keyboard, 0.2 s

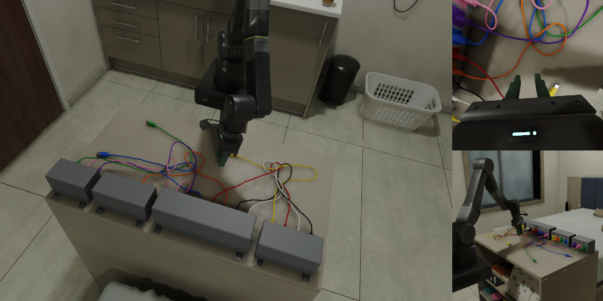R 43 816 708, -17 98 -4, -19 0 98, 30. Base. Camera 1739, 5 74 67, 100 -7 0

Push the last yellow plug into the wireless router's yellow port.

> d24 f1 w31 e15
